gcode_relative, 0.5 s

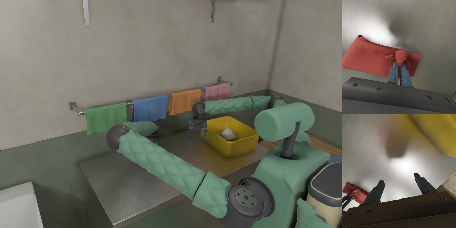R 733 -203 141, 0 0 -100, -74 -68 0, 80. L 879 55 34, 0 0 -100, 99 -14 0, 6. Base. Camera -270 881 948, 70 -59 -40, -64 -77 3

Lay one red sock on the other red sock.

T1 G91 G1 X0.1 Y-0.2 Z0.3
T2 G91 G1 X7.3 Y-2.8 Z1.4 A0.1 B-1.8 C-0.4 S32.5
